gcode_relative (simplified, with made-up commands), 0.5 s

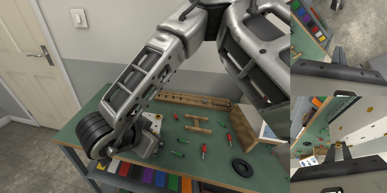R 327 -135 127, 31 -63 -71, 90 43 1, 22. L 334 260 224, 0 0 -100, -19 98 0, 0. Base. Head -21 36. Camera 122 -31 445, 75 -28 -59, -35 -94 0

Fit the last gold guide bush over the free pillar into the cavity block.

T1 G91 G1 X0.0 Y0.1 Z-0.3 A0.0 B0.0 C0.0 S38.8
T2 G91 G1 X0.0 Y0.0 Z0.0 A0.0 B0.0 C0.0 S5.0
